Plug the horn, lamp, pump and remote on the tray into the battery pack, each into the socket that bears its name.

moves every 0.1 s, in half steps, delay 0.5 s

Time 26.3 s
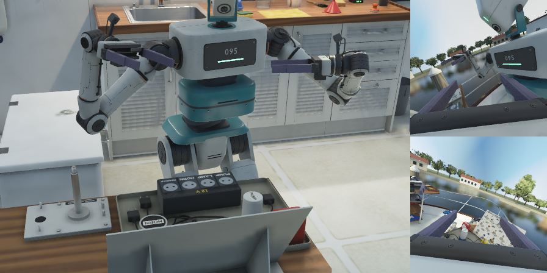C526 R469611600577507437439481423128e406680658 L555628650401507508509520598128e628668705

hold
B498500496
B492500485
B485500470
R495498504 L496498502 B478501455
B472502444
B467502435
L499500502 B465502430
R499500502 B465502429
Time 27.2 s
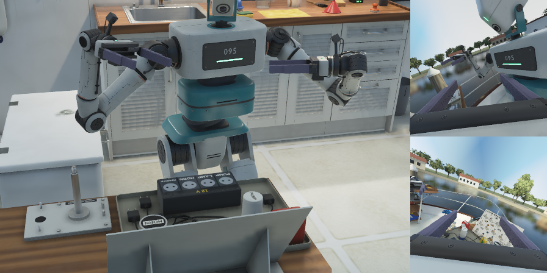C526 R459611607573507432434481427128e402680666 L548628652401507514516520597128e625668702

B466502431
B468502436
B472502445
B478501456
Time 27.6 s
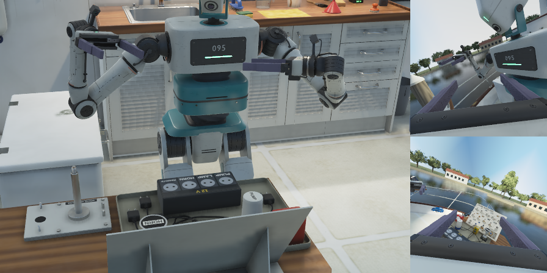C526 R435611629560507421423481440128e388679700 L530628658405507531532520593128e614668693

B485501469
L502500497 B493500484
R504500495 L504500498 B501500493
B508500488
